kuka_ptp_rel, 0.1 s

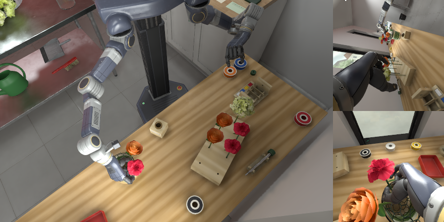R joints 48 83 -65 34 95 -70 7, 665 -410 983, -2 57 -82, 96 -23 -18, 16, tips 17 24 107, 17 69 108, 6 42 70, -9 39 63, -21 39 57. L joints 72 61 -43 114 101 -84 -62, 438 231 1109, 63 -16 -76, -6 97 -25, 48, tips 15 -4 125, 15 -90 126, 6 -44 74, -10 -41 66, -21 -39 60. Torso joints 547. Base. Camera 954 -324 1938, -45 15 -88, 42 90 -6

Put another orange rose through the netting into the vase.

R: GRIP(17.5)
